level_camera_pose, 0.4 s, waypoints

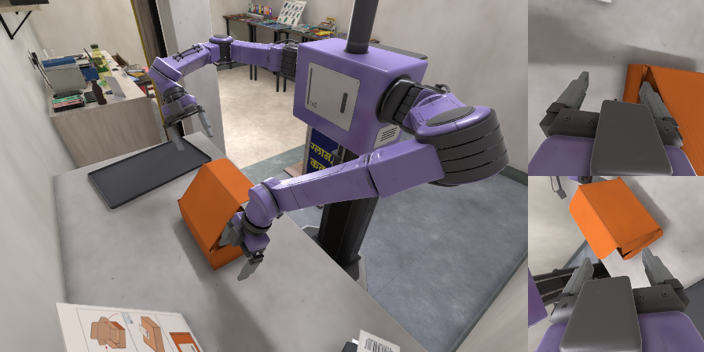R -207 412 683, 40 77 -49, -91 39 -13, 90. L -75 577 388, -41 91 -7, -52 -17 84, 94. Base. Camera 1465, 0 63 78, 100 0 0
R448603421540577451409539487090 L481644347459591493448483584094 B500500500

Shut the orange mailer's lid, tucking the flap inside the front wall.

R458603399508596473406499465090 L481646347460591492448485584094
